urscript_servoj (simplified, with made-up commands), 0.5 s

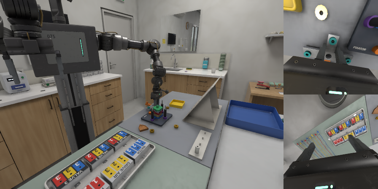R joints 139 12 -134 117 -43 31 -172, 460 -140 387, 0 0 -100, 0 100 0, 110. L joints 72 80 -123 104 -41 -14 -55, 284 554 17, 0 0 -100, 28 -96 0, 29. Torso joints 884. Camera 1003 -117 465, -76 55 -33, 60 80 -3
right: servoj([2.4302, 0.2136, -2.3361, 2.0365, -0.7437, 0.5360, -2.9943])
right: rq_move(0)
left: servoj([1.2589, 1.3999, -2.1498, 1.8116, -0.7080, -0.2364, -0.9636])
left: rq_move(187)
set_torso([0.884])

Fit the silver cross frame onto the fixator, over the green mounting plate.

right: servoj([2.4302, 0.2148, -2.3368, 2.0375, -0.7435, 0.5349, -2.9949])
left: servoj([1.3455, 1.4447, -2.0826, 1.9688, -0.8881, -0.2873, -0.8533])
left: rq_move(254)
